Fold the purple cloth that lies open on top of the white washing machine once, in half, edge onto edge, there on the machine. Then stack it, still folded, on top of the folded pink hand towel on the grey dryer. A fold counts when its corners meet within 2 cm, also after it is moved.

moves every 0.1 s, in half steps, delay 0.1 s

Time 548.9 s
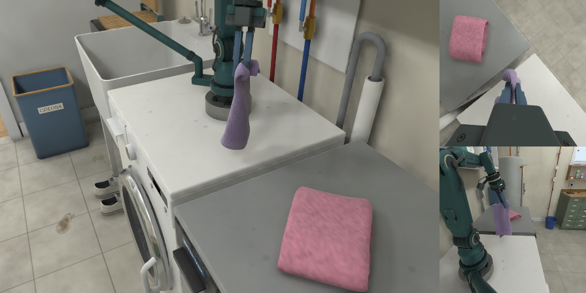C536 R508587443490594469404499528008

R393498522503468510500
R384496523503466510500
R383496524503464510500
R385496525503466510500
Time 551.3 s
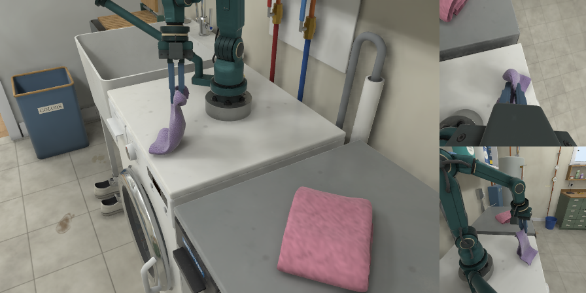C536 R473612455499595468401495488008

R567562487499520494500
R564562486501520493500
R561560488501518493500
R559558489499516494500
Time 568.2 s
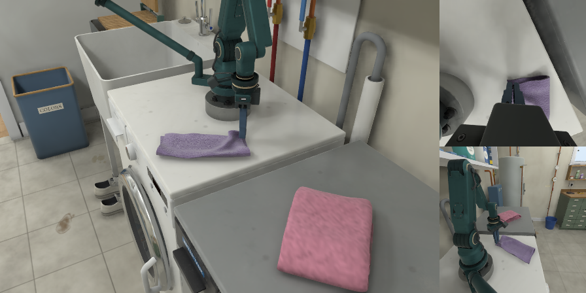C536 R513642465500600500484500401003

hold
hold
hold
R500492500
R497480499
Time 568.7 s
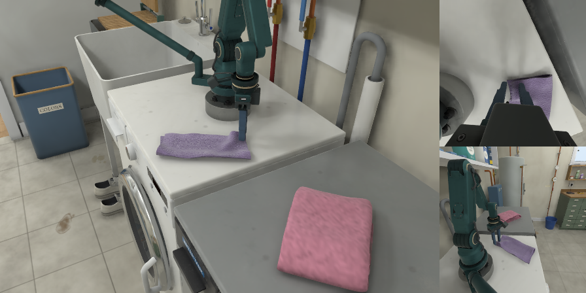C536 R513642465500600500484500401026

R486464498500502500500
R467454496
R438452497500504500500
R410454498500506500503
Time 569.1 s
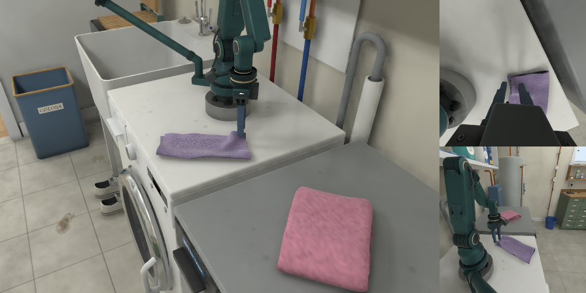C536 R511637464500600500483500401026

R390462498
R381470498501506502500
R379484504
R382498509499500503500
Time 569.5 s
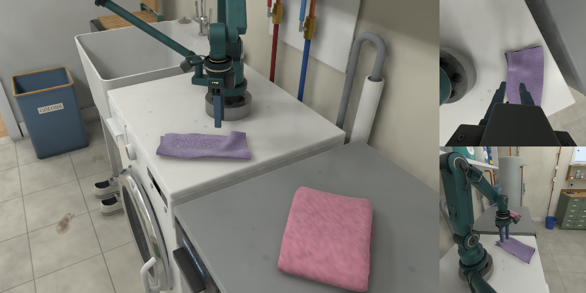C536 R495630464501600500480500402029

R387512515499496503500
R393518519499494503500
R412518516501494502500
R433516513501494502500
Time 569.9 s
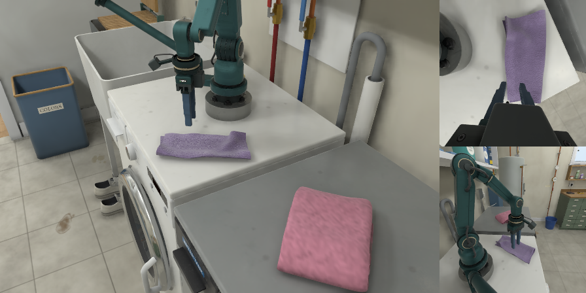C536 R476631466501600500481500402029

R461510506
R481506503
R494502501
hold
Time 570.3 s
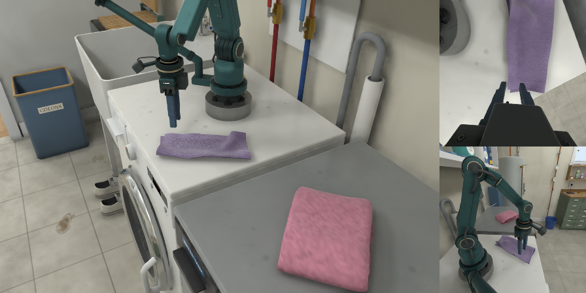C536 R467633467501600500484500401029

hold
R496508502498496501500
R492516506495494503500
R484530512490488503500
R478538515488484504500
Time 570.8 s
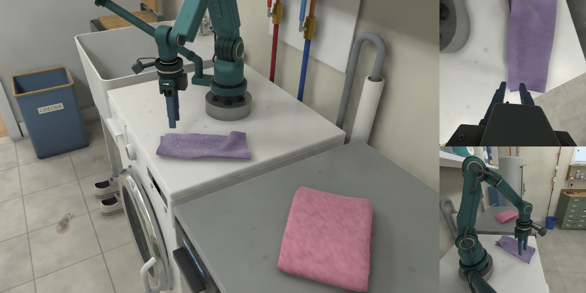C536 R466634468500600499485499401029

R478538515488484504500
R484530512490486503500
R491518509
hold
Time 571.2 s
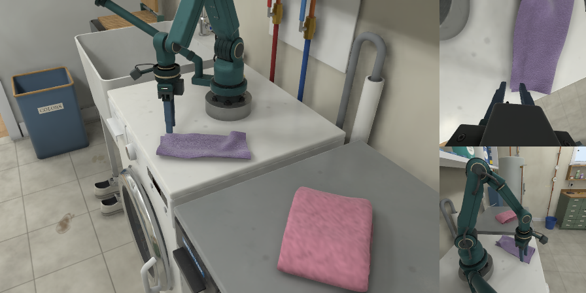C536 R463640470499600492494492400029

R498502501
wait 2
R500502500
R500506500
R500512500
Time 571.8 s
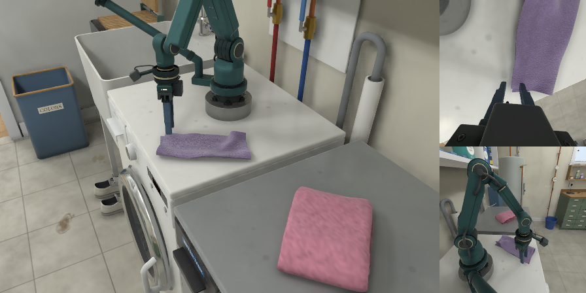C536 R462641471499600491496491401029

R500514500
R499516498
R499514498
R500514500
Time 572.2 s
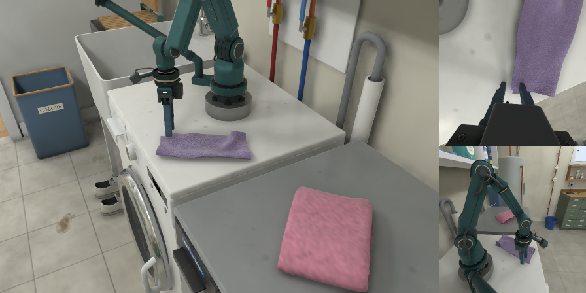C536 R462643471499600491496491400029

R500514500
R500514500
R500514500
R500516500
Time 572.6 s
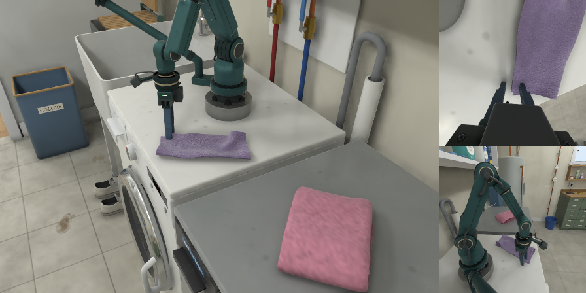C536 R462645471499600491496491401029

R500498500
hold
R500500500
hold
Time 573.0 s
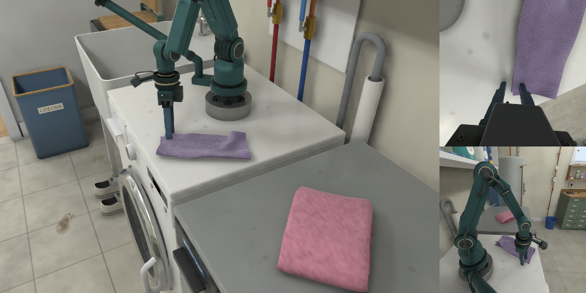C536 R462645471499600490496490401029

hold
hold
R500502500500500500471
hold
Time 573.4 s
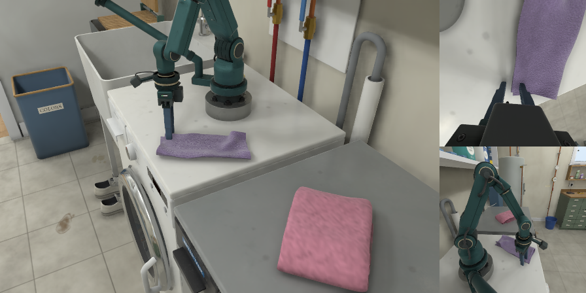C536 R462645471499600491496491401027

hold
hold
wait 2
R501502502
R499498503
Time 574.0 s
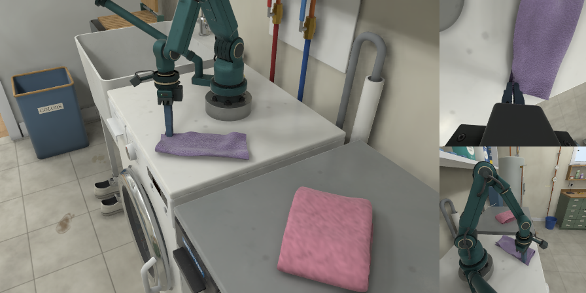C536 R462644470499599490496490401003

R496488500
R493480499
R485478496
R480482496
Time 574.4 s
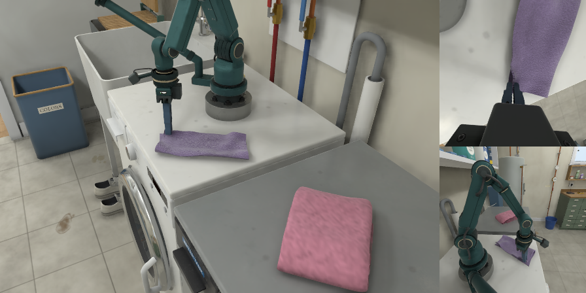C536 R461642470499600491496491401003

R477494498
R479506502
R486512503
R490514503
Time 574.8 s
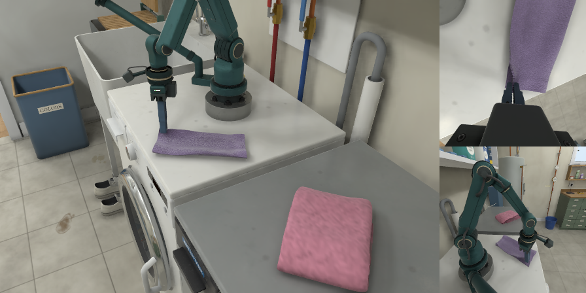C536 R458641470499600491496491401003

hold
hold
hold
hold
R500500500500500500523
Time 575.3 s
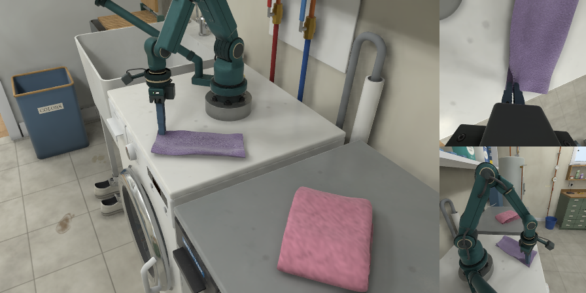C536 R457643470499600491496491401003

hold
hold
hold
R499494498
R500484500
